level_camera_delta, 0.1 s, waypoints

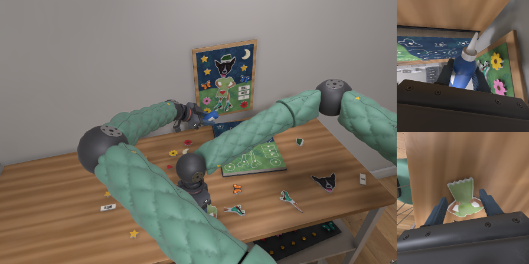R -60 797 567, 0 100 0, -64 0 77, 67. L 4 748 1013, 75 54 38, -25 -30 92, 37. Base. Camera 835, -4 63 78, 100 7 0

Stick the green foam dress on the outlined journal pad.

R500504500500500500500 L500500500500500500495 B500500500
